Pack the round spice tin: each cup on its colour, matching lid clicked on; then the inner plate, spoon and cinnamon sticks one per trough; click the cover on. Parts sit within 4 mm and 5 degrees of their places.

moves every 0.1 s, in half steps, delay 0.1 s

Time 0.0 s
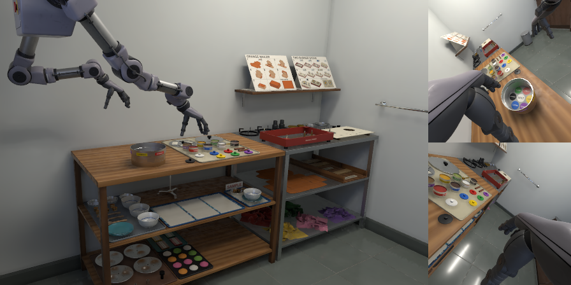C514 R474587671500600500585500553096t515488623i526605624m505606625r484606622l460602603e416508591 L374561704500600500415500447096t515512623i526395624m505394625r484394622l460398603e282519652

hold
B500499501
B500497505
B501495509
B501492514
B501489519
B501486524
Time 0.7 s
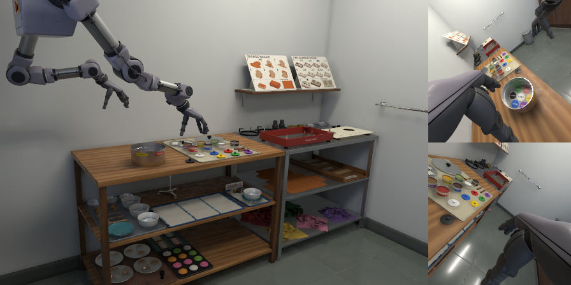C514 R473587673500600500583500555096t515488623i526605624m505606625r484606622l460602603e417508591 L373561703500600500417500445096t515512623i526395624m505394625r484394622l460398603e282518649

B502483528
B503481532
B503478537
B503476541
B503474545
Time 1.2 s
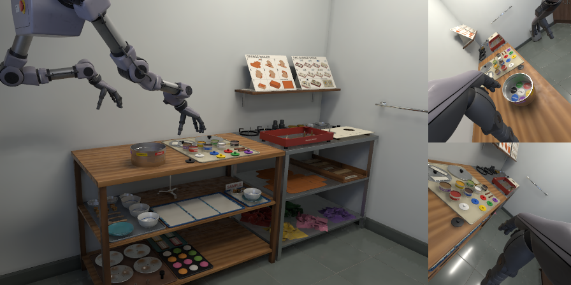C514 R469587679500600500577500564096t515488623i526605624m505606625r484606622l460602603e422508592 L365561698500600500423500436096t515512623i526395624m505394625r484394622l460398603e281518634

B504471549
B504469553
B505467557
B506464561
B506463563
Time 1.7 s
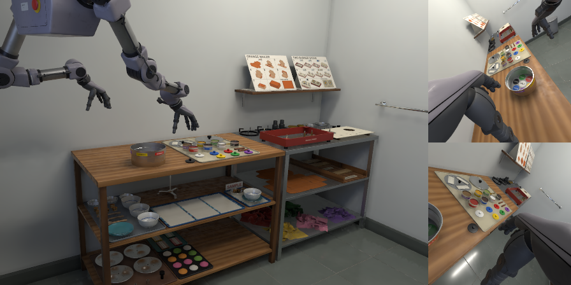C514 R459587689500600500563500578096t515488623i526605624m505606625r484606622l460602603e430508594 L354561688500600500437500422096t515512623i526395624m505394625r484394622l460398603e284518609

B506460567
B506459570
B507458573
B507456575
B507455576
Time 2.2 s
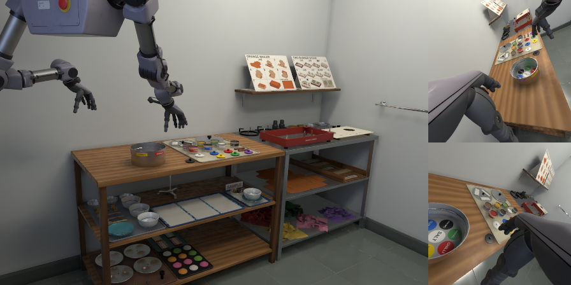C514 R444587699500600500541500591096t515488623i526605624m505606625r484606622l460602603e440508600 L343561671500600500459500409096t515512623i526395624m505394625r484394622l460398603e295518577

B507454578
B508454580
B508453582
B509451585
B509451584
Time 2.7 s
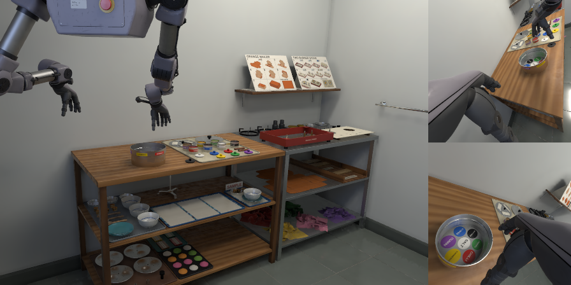C514 R423587705500600500512500599096t515488623i526605624m505606625r484606622l460602603e449508610 L335561648500600500488500401096t515512623i526395624m505394625r484394622l460398603e317518544

B509450584
B508449587
B508449588
B509449588
B509449587
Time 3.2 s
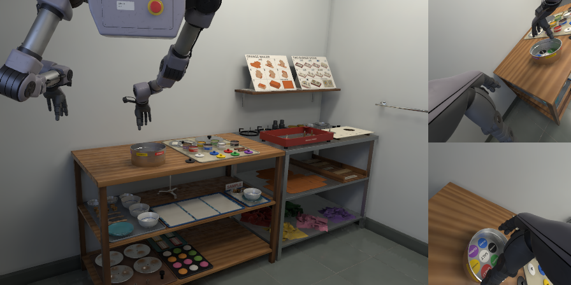C514 R400587705500600500479500598096t515488623i526605624m505606625r484606622l460602603e455508622 L335561622500600500521500402096t515512623i526395624m505394625r484394622l460398603e352518518

B509450586
B509450586
B508451584
B508452583
B508452582
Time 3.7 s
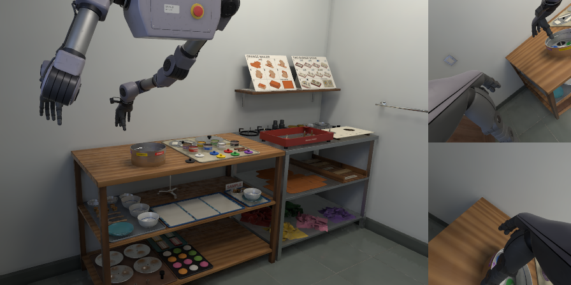C514 R378587697500600500449500586096t515488623i526605624m505606625r484606622l460602603e457508637 L343561598500600500551500414096t515512623i526395624m505394625r484394622l460398603e392518505

B508452581
B507455577
B507456576
B507457574
B507458572
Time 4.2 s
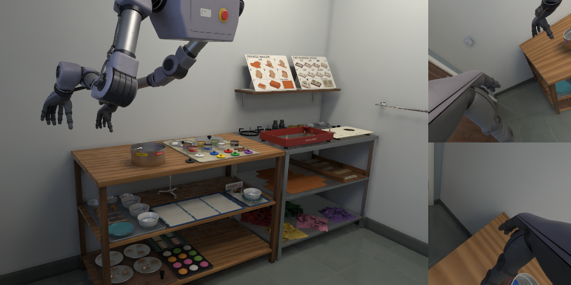C514 R361587684500600500426500567096t515488623i526605624m505606625r484606622l460602603e455508650 L357561579500600500574500433096t515512623i526395624m505394625r484394622l460398603e432518505

B507460568
B506462564
B505464561
B505465560
B505468555
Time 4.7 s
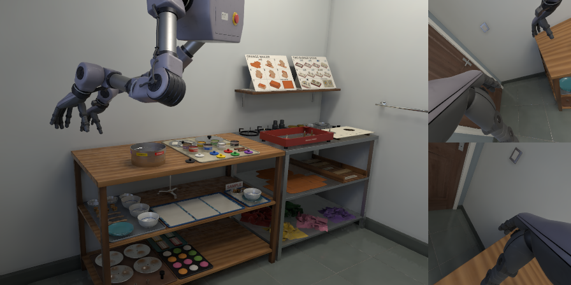C514 R351587670500600500411500546096t515488623i526605624m505606625r484606622l460602603e450508660 L374561567500600500589500454096t515512623i526395624m505394625r484394622l460398603e465518514

B504470552
B504472548
B503474544
B503477538
B503480535
